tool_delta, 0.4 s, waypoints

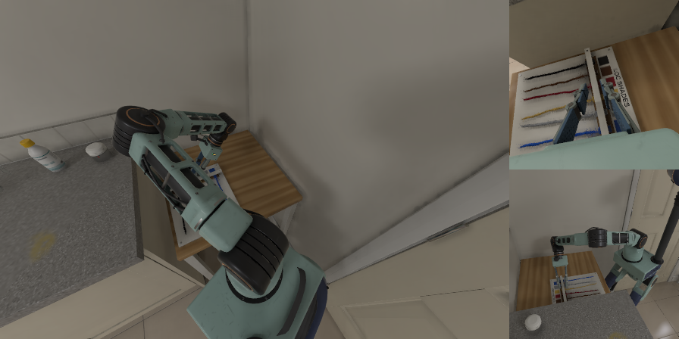R -279 612 509, -58 76 -30, -46 0 89, 30. Base. Camera 691, 0 76 65, 100 0 0

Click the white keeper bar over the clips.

R519500411500500500500 B500500500
